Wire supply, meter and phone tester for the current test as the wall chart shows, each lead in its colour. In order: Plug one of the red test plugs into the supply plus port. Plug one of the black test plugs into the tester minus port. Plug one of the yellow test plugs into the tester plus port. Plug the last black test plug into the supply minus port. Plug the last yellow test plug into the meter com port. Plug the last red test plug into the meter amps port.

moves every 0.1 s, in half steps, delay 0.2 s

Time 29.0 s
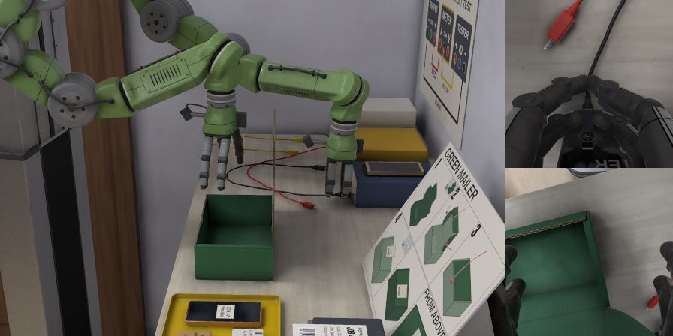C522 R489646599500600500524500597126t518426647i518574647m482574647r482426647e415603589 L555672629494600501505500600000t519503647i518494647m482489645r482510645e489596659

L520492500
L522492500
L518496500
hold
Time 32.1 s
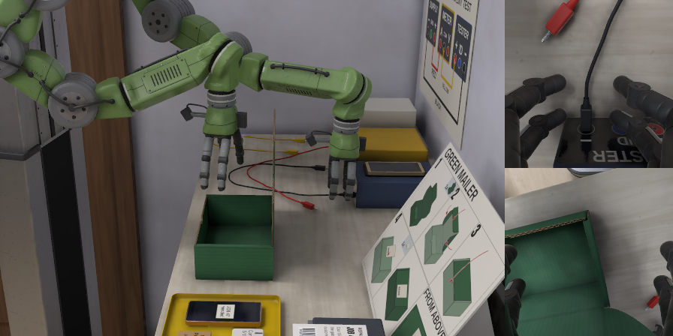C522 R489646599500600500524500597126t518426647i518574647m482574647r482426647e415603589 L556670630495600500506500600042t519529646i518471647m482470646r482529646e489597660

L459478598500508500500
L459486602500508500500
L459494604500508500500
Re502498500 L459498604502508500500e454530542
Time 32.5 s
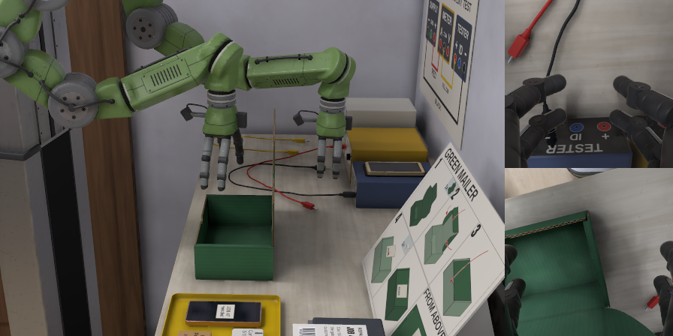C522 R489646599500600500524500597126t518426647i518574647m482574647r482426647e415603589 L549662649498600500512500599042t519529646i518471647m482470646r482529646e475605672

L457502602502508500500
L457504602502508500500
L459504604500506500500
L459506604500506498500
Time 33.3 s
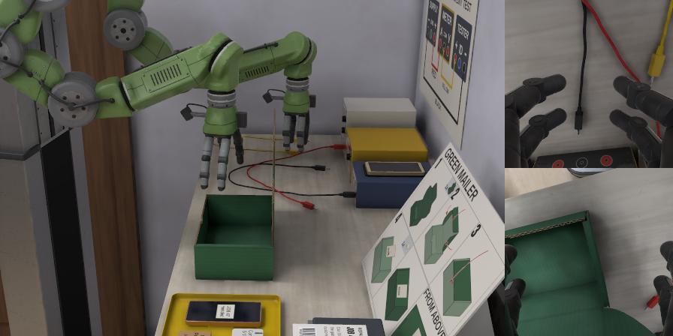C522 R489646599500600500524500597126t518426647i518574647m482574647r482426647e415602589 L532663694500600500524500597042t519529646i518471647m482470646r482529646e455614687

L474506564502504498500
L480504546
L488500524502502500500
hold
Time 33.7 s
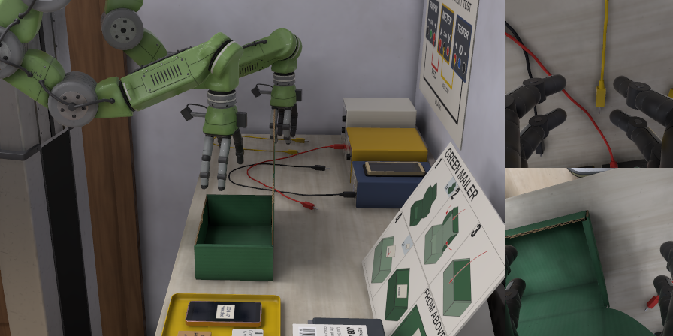C522 R489646599500600500524500597126t518426647i518574647m482574647r482426647e415602589 L526665709501600499527500596042t519529646i518471647m482470646r482529646e452615689

L498498500
hold
L500500500t500498500i500503500m500502500r500498500
L502508498500500502500t500496500i500505500m500505500r500495500
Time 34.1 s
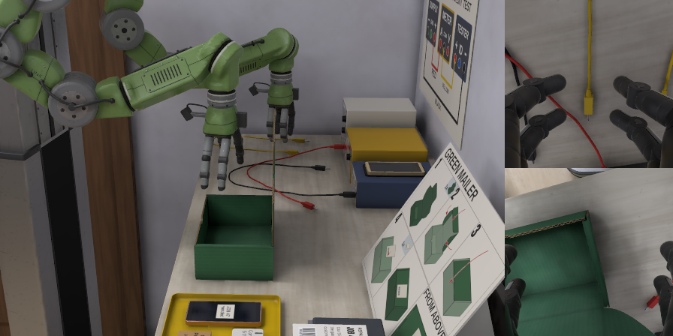C522 R489646599500600500524500597126t518426647i518574647m482574647r482426647e415602589 L525665712501600500528500596042t519529646i518471647m482470646r482529646e451615690

L506520498500500504500t500496500i500505500
L510528496502500504500t500496500i500505500m500504500r500496500
L510532496502500504500t500496500i500505500m500504500r500496500
L506532498t500496500i500505500m500504500r500496500
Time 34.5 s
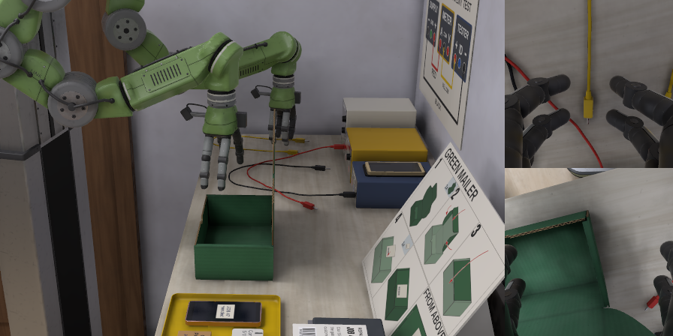C522 R489646599500600500524500597126t518426647i518574647m482574647r482426647e415602589 L526668712499600500528500596034t519526646i518476647m482474646r482525646e453616690

L504528498t500496500i500505500m500504500r500496500
L502520498t500496500i500505500m500504500r500496500
L500514498t500496500i500505500m500504500r500496500
Lt500496500i500505500m500504500r500496500
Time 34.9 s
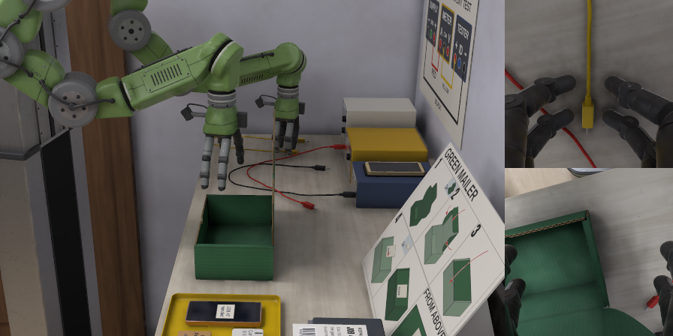C522 R489646599500600500524500597126t518426647i518574647m482574647r482426647e415602589 L528676712497600501528500596021t519520646i518482647m482479646r482520646e456617690

L496504498t500496500i500505500m500504500r500496500
Lt500496500i500505500m500504500r500496500
Lt500496500i500505500m500504500r500496500
Lt500496501i500505500m500504501r500496501
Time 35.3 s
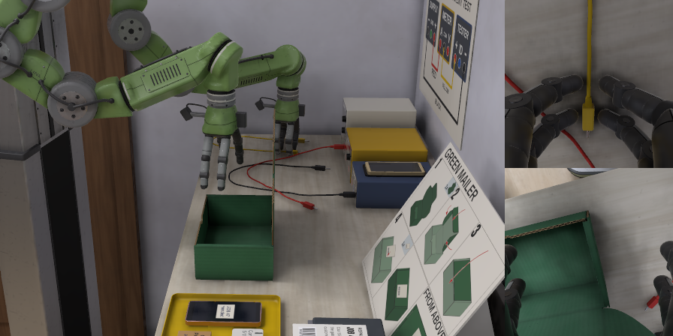C522 R489646599500600500524500597126t518426647i518574647m482574647r482426647e415602589 L528676711498600501528500596012t519515646i518487647m482483646r482517646e455617690

Lt500496501i500505500m500504501r500496501
Lt500495500i500505500m500504500r500496500
L496504500t500494500i500505500m500506500r500494500
Lt500494500i500506500m500506500r500494500
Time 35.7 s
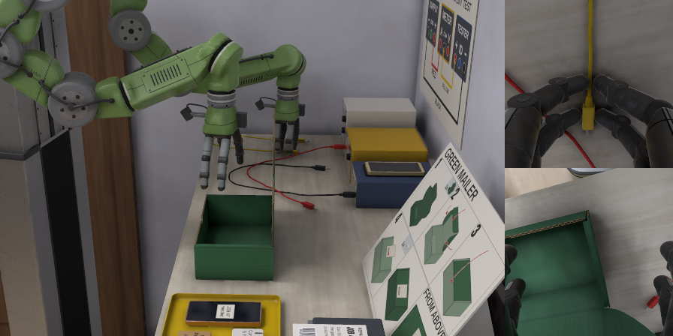C522 R489646599500600500524500597126t518426647i518574647m482574647r482426647e415602589 L528676711498600501528500596000t519510647i518493647m482486647r482513647e455617690

Lt500494499i500506499m500501499r500499499
Lt500492499m500500499r500500499
Lt500485493i500521489m500520491r500479491
Lt500474484i500536475m500536479r500463479
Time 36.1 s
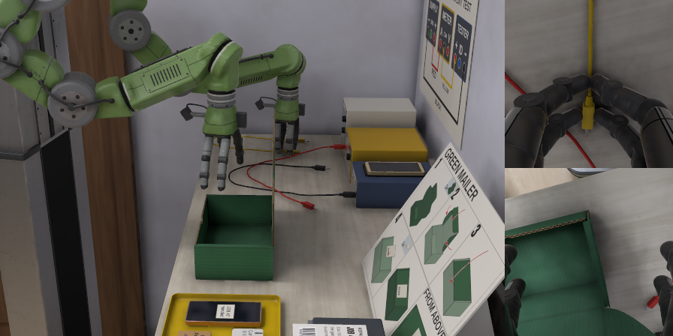C522 R489646599500600500524500597126t518426647i518574647m482574647r482426647e415602589 L528676711498600501528500596000t519507648i518494648m482487647r482513647e455617690

Lt500466475i500546461m500546467r500454466
hold
Lt500469477
L496500498
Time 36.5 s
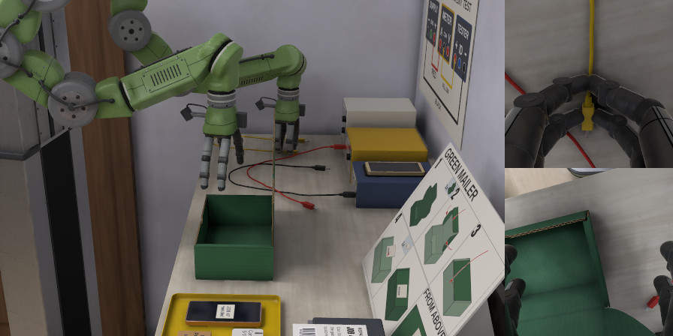C522 R489646599500600500524500597126t518426647i518574647m482574647r482426647e415602589 L528676711497600501528500596000t519503647i518495648m482489646r482510646e456617690

L500482490500498500500
L506460476500496500500
L514440454500494500500
L520434434500494502500
L526442418500492502500
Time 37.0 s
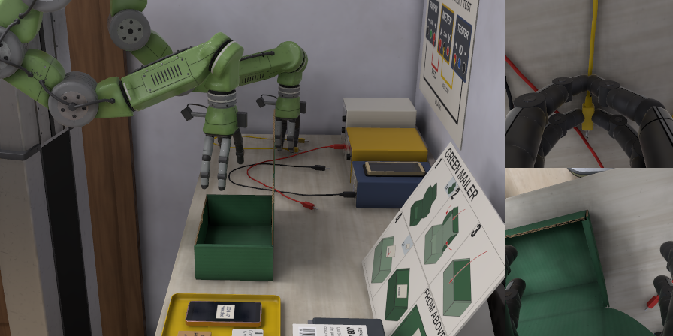C522 R489646599500600500524500597126t518426647i518574647m482574647r482426647e415602589 L529672709497600501526500597000t519504646i518495648m482489646r482510646e456616690

L531458408500490502500
L535476402498490500500
L537488400498490500500
L537498400498490502500
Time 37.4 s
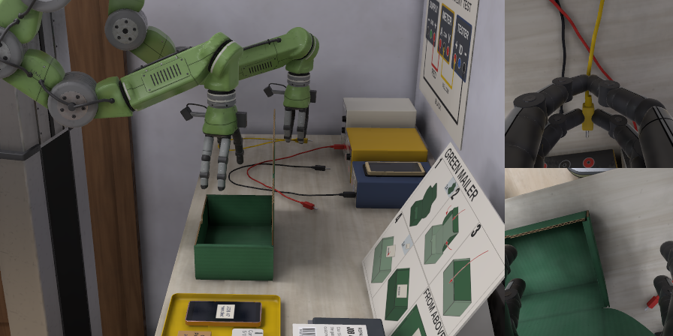C522 R489646599500600500524500597126t518426647i518574647m482574647r482426647e415602589 L535660692496600502520499598000t519503646i518495648m482489646r482510646e461611686

L535506400498490500500
L535516400498490500500
L533524404500490500500
L530532416500492500500
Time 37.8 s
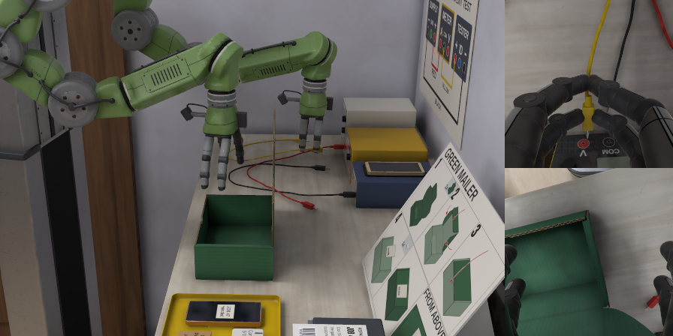C522 R489646599500600500524500597126t518426647i518574647m482574647r482426647e415602589 L543660671495600501513499599000t519503646i518495648m482489646r482510646e469607679

L526538430498492498500
L518538452498494498500
L512532472498496498500
L506518488
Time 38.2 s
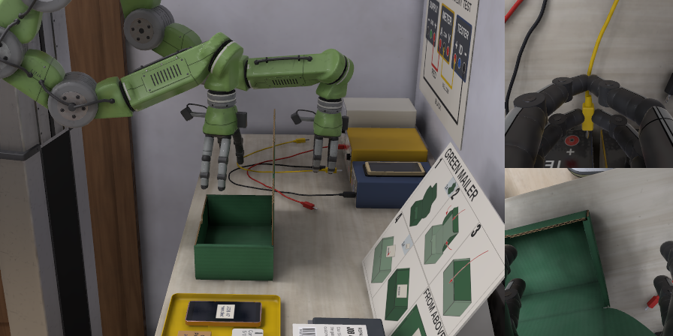C522 R489646599500600500524500597126t518426647i518574647m482574647r482426647e415602589 L550667652494600501506499600000t519504646i518495648m482489646r482510646e479604672

hold
hold
hold
hold
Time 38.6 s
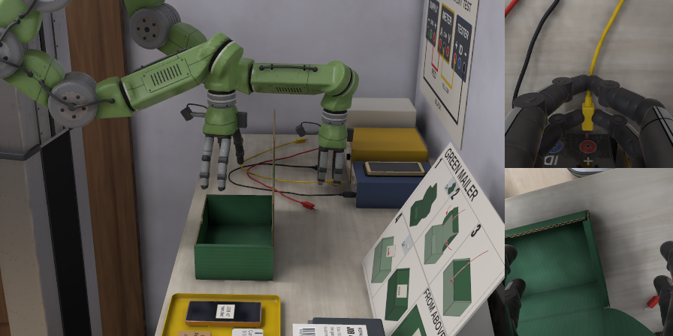C522 R489646599500600500524500597126t518426647i518574647m482574647r482426647e415602589 L552672648495600501504500600000t519504646i518495648m482489646r482510646e481603670

L502500502
L508498502
L508498500
L506498500
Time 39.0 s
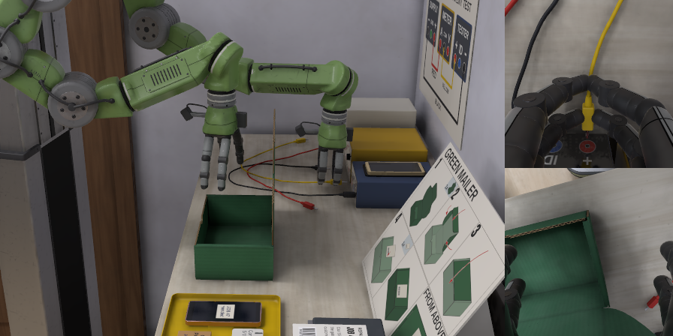C522 R489646599500600500524500597126t518426647i518574647m482574647r482426647e415602589 L552672648495600500504500600000t519504646i518495648m482489646r482510646e481603670

L506498500
L510496500
L510498500
L510498500
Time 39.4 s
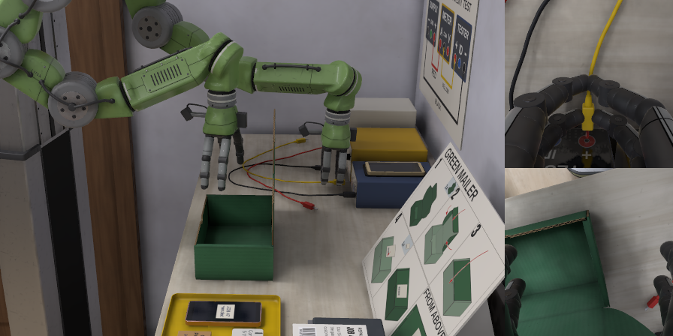C522 R489646599500600500524500597126t518426647i518574647m482574647r482426647e415602589 L554672648495600500504500600000t519504646i518495648m482489646r482510646e483602669

hold
L504498500
hold
hold
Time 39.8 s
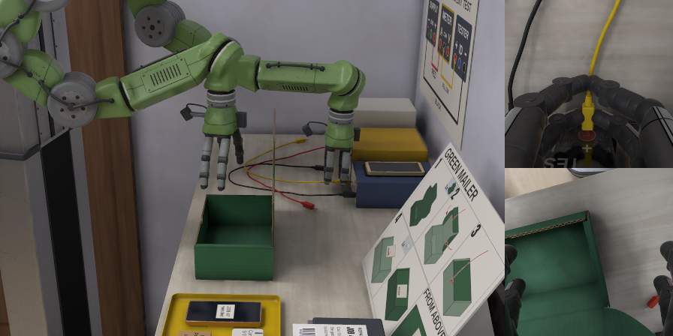C522 R489646599500600500524500597126t518426647i518574647m482574647r482426647e415602589 L556672648495600500504500600000t519504646i518495648m482489646r482510646e485601669

L508496500
L512496500
L514496500
L516494498500498498500
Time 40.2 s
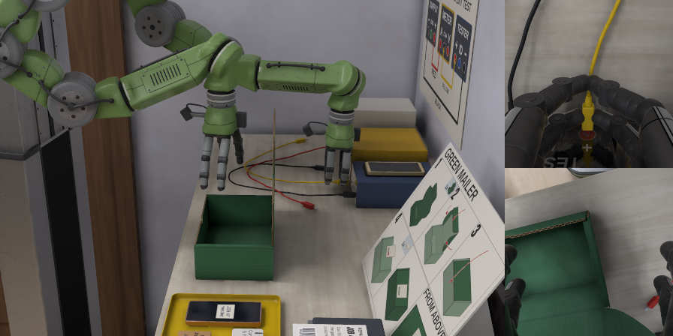C522 R489646599500600500524500597126t518426647i518574647m482574647r482426647e415602589 L556671648495600500504500600000t519504646i518495648m482489646r482510646e486600669

L520494498
L522494500
L518496500
hold
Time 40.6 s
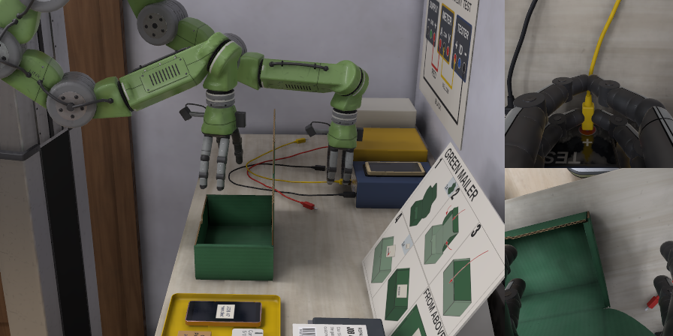C522 R488645599500600500524500597126t518426647i518574647m482574647r482426647e415602589 L558671648494600501504500600000t519504646i518495648m482489646r482510646e488599668

hold
hold
L506496500
L500496500
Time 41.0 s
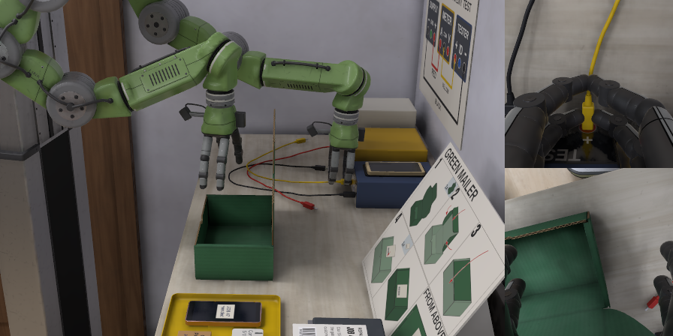C522 R488645599500600500524500597126t518426647i518574647m482574647r482426647e415602589 L558671648494600501504499600000t519504646i518495648m482489646r482510646e489598668

L496498500
L492498502
hold
hold
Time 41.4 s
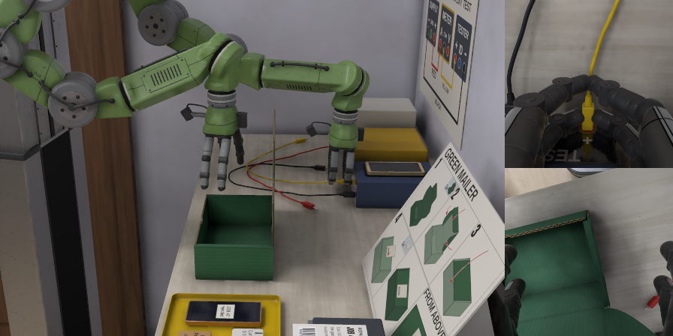C522 R489646599500600500524500597126t518426647i518574647m482574647r482426647e415602589 L558672648495600501503500600000t519504646i518495648m482489646r482510646e488599669

Lt499470478i500545462m500544468r500456467
Lt500481486i500533476m500532480r500468479
Lt500505497i500503494m500505495r500495495
L494500500t500521500i500479499m500485500r500516500
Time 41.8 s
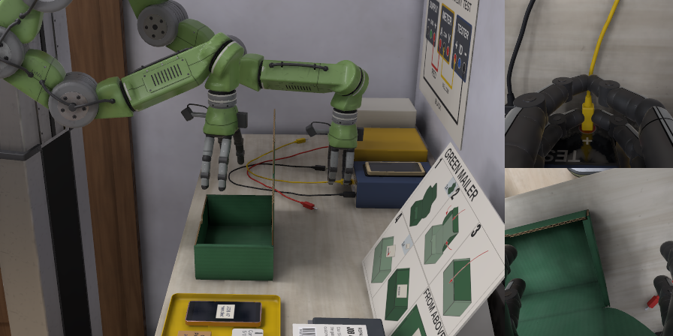C522 R489646599500600500524500597126t518426647i518574647m482574647r482426647e415602589 L558671648495600500503500600000t519504646i518495648m482489646r482510646e487600669

Lt500525501i500473500m500481500r500520500
L496498500i500476502m500480501r500522501
Lt500508501i500489501m500491501r500510501
Lt500501500r500502500
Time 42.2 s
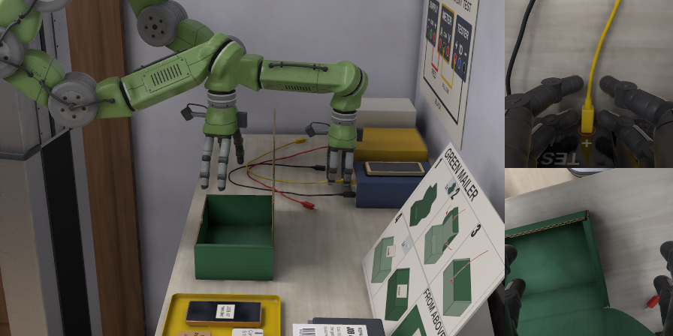C522 R489646599500600500524500597126t518426647i518574647m482574647r482426647e415602589 L558672648495600501503500600024t519522646i518481646m482479646r482521646e486600669

Lm500501500r500498500
Lm500502500
hold
Lm500501500
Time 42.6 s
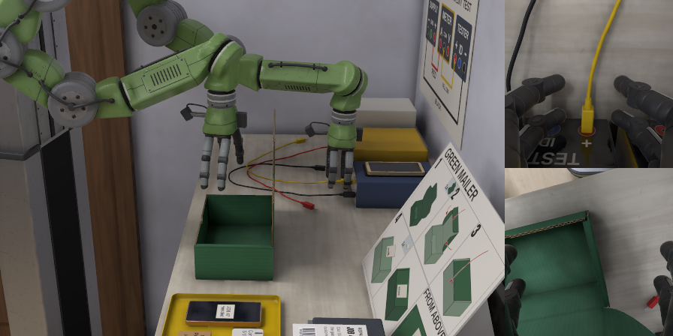C522 R489646599500600500524500597126t518426647i518574647m482574647r482426647e415602589 L558672648495600500503500600043t519530647i518470647m482470647r482530646e487600669

L498496500
L494488502
L488480506500502500500
L486478510500504500500
L486478514500504498500
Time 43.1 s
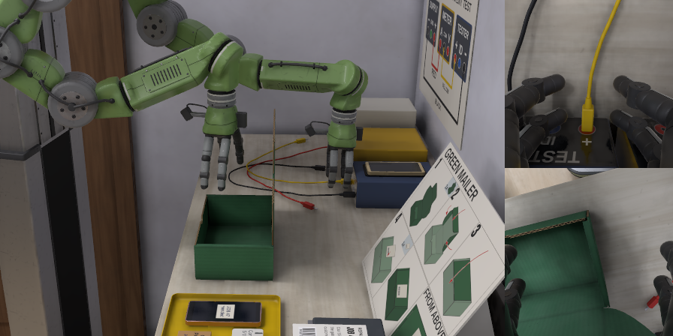C522 R489646599500600500524500597126t518426647i518574647m482574647r482426647e415602589 L557671648495600500503500600043t519529646i518470647m482471646r482530646e486600669

L484476520500504498500
L482478532500506500500
L476480552500510498500
L468486572500514498500
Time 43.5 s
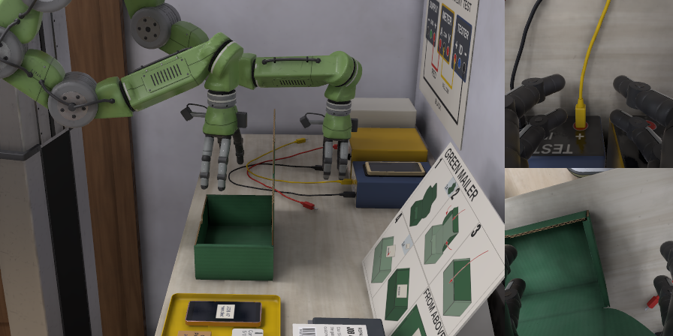C522 R489646599500600500524500597126t518426647i518574647m482574647r482426647e415602589 L555666651497600500506500600043t519529646i518470647m482471646r482530646e482602671

L462494584500516498500
L460500588500518498500
L462506582500516498500
L470508572500514498500
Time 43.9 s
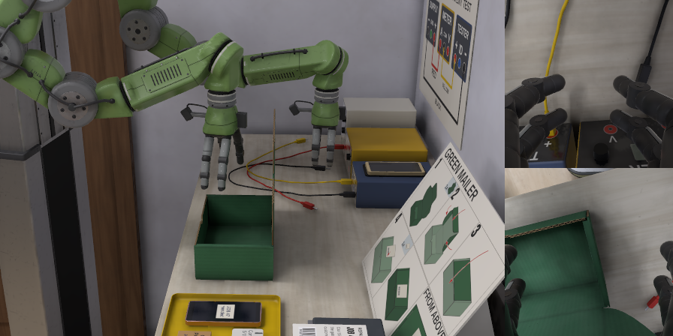C522 R489646599500600500524500597126t518426647i518574647m482574647r482426647e415602589 L548663668499600500518500598043t519529646i518470647m482471646r482529646e470607679

L476508556500510498500
L482506540502508498500
L490502520502504500500
hold
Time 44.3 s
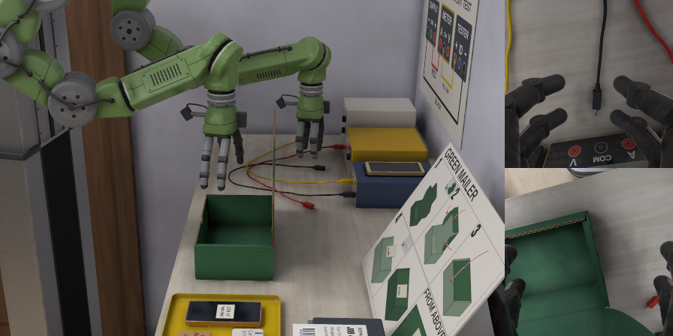C522 R489646599500600500524500597126t518426647i518574647m482574647r482426647e415602589 L542665681501600499526501596043t519529646i518470647m482471646r482529646e465610683

hold
hold
hold
L502508498t500498500i500503500m500502500r500497500
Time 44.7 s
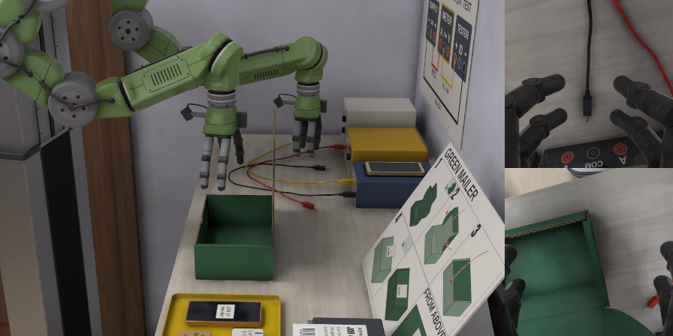C522 R489646599500600500524500597126t518426647i518574647m482574647r482426647e415602589 L541665684501600500528500596043t519529646i518470647m482471646r482529646e464610684

L506520496502498502500t500495500i500505500m500505500r500495500
L510530494502498506500i500505500
L512534494502498506500t500496500i500505500m500505500r500495500
L508532496500498502500t500496500i500505500m500505500r500495500
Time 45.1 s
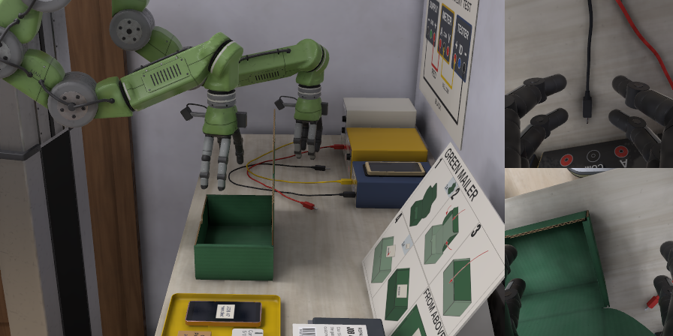C522 R489646599500600500524500597126t518426647i518574647m482574647r482426647e415602589 L542667684500600500528500596039t519527646i518473647m482473646r482527646e465611684

L504528498t500496500i500505500r500495500
L500520498t500496500i500505500m500504500r500495500
L498514498t500496500i500505500m500504500r500495500
L498506500t500496500i500505500m500504500r500495500
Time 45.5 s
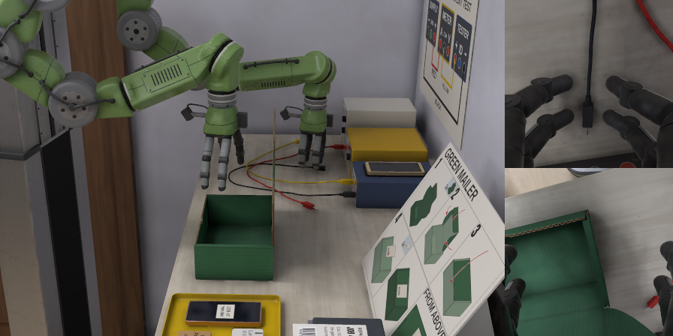C522 R489646599500600500524500597126t518426647i518574647m482574647r482426647e415602589 L544675683497600501526500596027t519522646i518478647m482479646r482521646e469611683

Lt500496500i500505500m500504500r500496500
Lt500496500i500506500m500504500r500496500
Lt500496500i500506500m500504500r500496500
Lt500496500i500506499m500504500r500496500
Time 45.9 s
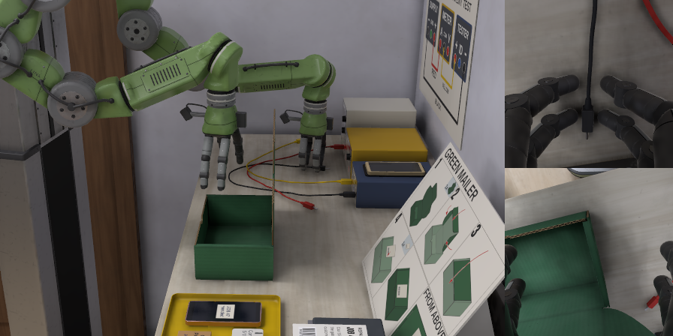C522 R489646599500600500524500597126t518426647i518574647m482574647r482426647e415602589 L544676683497600501526500596016t519517646i518484647m482482646r482516646e469611683

Lt500496500i500506499m500504500r500496500
Lt500496500i500505500m500504500r500496500
Lt500496500i500504500m500504500r500496500
Lt500496500i500504500m500499500r500501500
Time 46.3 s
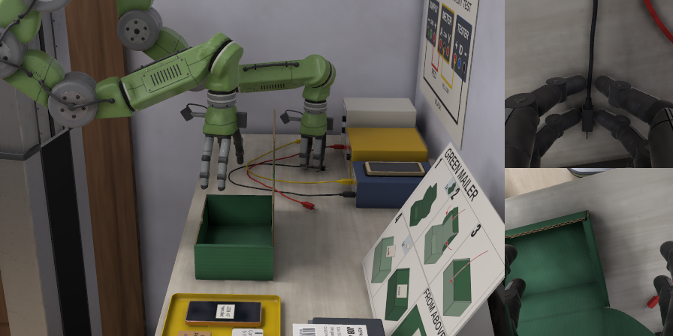C522 R489646599500600500524500597126t518426647i518574647m482574647r482426647e415602589 L545676683498600501526500596003t519511646i518492646m482486646r482513646e469611683

Lt500496500i500505500m500499500r500501500
Lt500495500i500505500
Li500506499
Lt500494499
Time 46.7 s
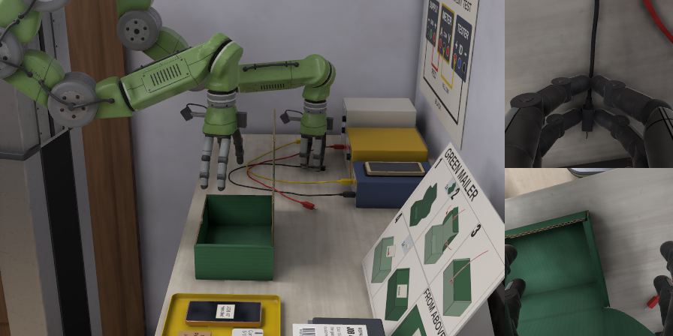C522 R489646599500600500524500597126t518426647i518574647m482574647r482426647e415602589 L545676683498600501526500596000t519508647i518494647m482486646r482513646e469611683

Lt500497498i500504498m500502499r500498499
Lt500485492i500521488m500519491r500481491
Lt500474484i500537475m500535480r500465480
Lt500467477i500545463m500542470r500457469
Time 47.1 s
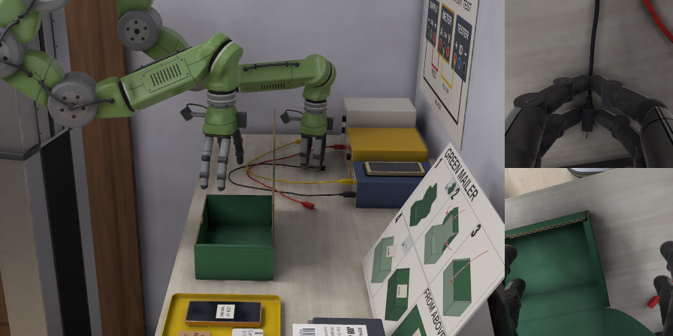C522 R489646599500600500524500597126t518426647i518574647m482574647r482426647e415602589 L545676683497600501526500596000t519507647i518495648m482487646r482513646e469611683

Li500544463
Lr500459470
Lm500541471
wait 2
L498480512500498500500
L500456528500496500500
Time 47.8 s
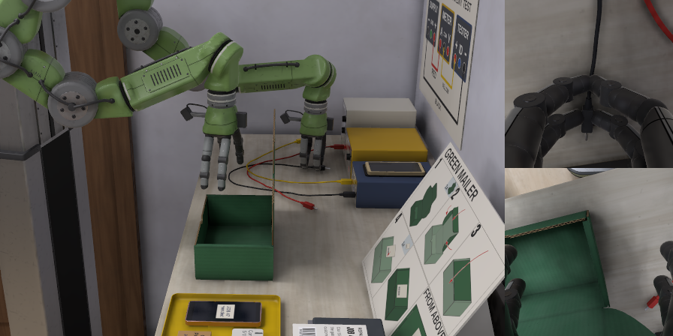C522 R489646599500600500524500597126t518426647i518574647m482574647r482426647e415602589 L544676683497600501526500596000t519505646i518496647m482489645r482510645e469611683

L504438550500492500500
L506434568500490500500
L510448588500488498500
L511470600500488498500
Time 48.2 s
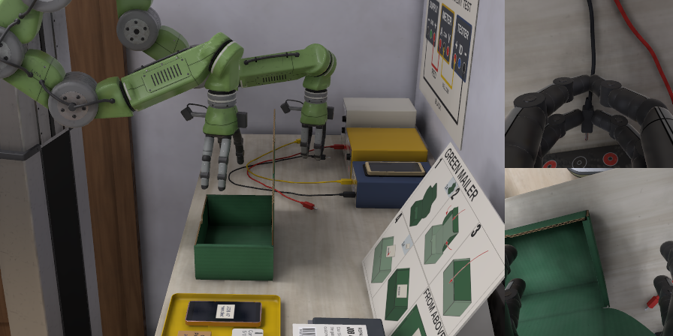C522 R489646599500600500524500597126t518426647i518574647m482574647r482426647e415602589 L545668689497600501523500597000t519505646i518496647m482489645r482510645e469609685

L513494604500486500500
L517512602502486500500
L520530590502488498500
L520540574502490498500
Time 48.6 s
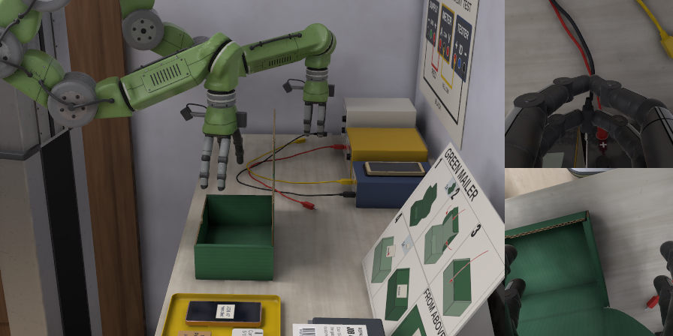C522 R489646599500600500524500597126t518426647i518574647m482574647r482426647e415602589 L548662709498600500514501599000t519505646i518496647m482489645r482510645e474605693

L516540550502492498500
L512532528502494498500
L506518512
hold
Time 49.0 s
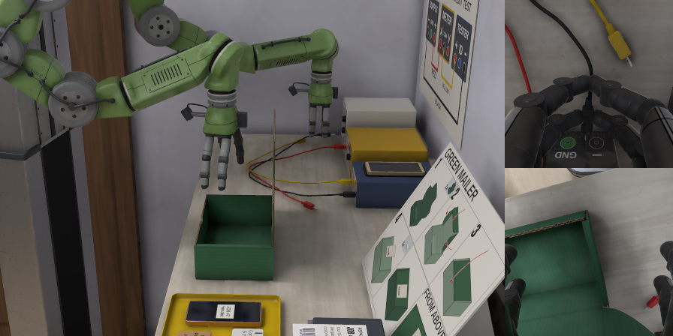C522 R489646599500600500524500597126t518426647i518574647m482574647r482426647e415602589 L552670726498600499506501600000t519505646i518496647m482489645r482510645e481603701

hold
hold
hold
hold
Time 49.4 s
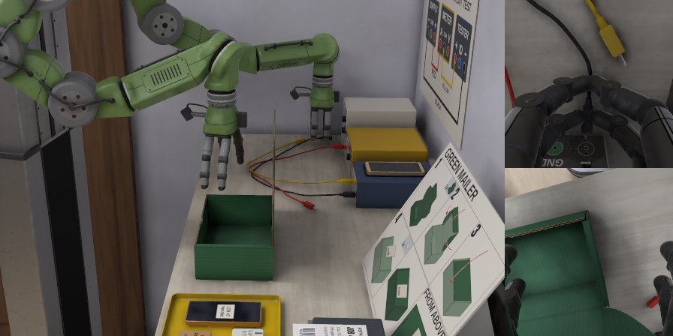C522 R489646599500600500524500597126t518426647i518574647m482574647r482426647e415602589 L553672728498600500505500600000t519505646i518496647m482489645r482510645e482603702

L498498496
hold
hold
L498498498
hold
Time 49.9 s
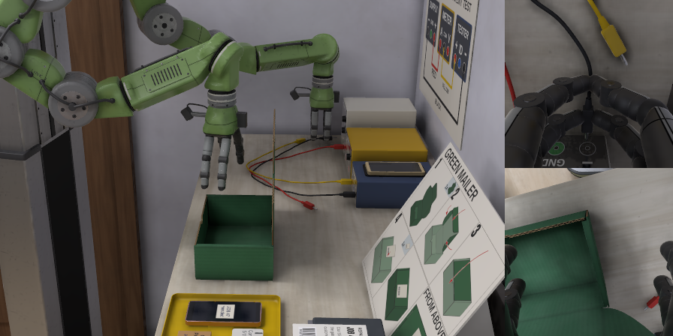C522 R489646599500600500524500597126t518426647i518574647m482574647r482426647e415602589 L554672727498600500505500600000t519505646i518496647m482489645r482510645e482603701

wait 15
L502498500500498498500
L508498500500496498500
L508496500500496500500
L508496498
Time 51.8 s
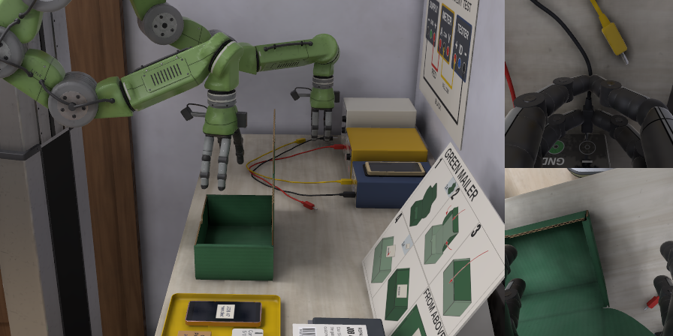C522 R489646599500600500524500597126t518426647i518574647m482574647r482426647e415602589 L554672727499600500504500600000t519505646i518496647m482489645r482510645e482603701

L508498498
L508498498
L510494498
L510494498
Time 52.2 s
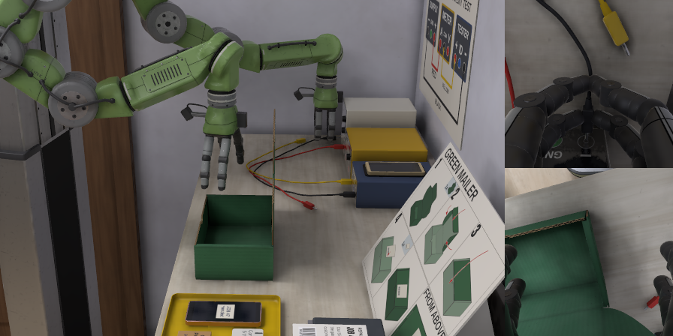C522 R489646599500600500524500597126t518426647i518574647m482574647r482426647e415602589 L557672727499600500502500600000t519505646i518496647m482489645r482510645e484601702

hold
L504494498
hold
L502496498
